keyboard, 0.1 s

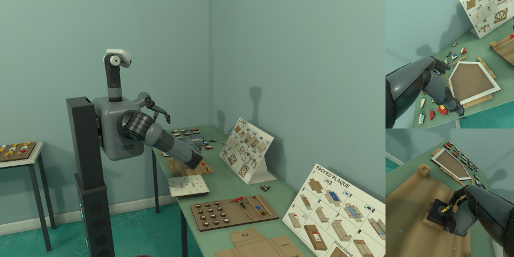R -18 802 1687, 1 100 1, -16 -1 99, 5, tips 17 29 108, 25 57 109, 6 45 65, -13 42 58. L -235 616 1964, 1 100 -1, -91 0 -41, 96, tips 17 13 122, 29 -106 123, 6 -107 125, -18 -107 121. Base. Camera 830, -1 32 95, 100 2 0

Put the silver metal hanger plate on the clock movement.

R> d1 s1 x5
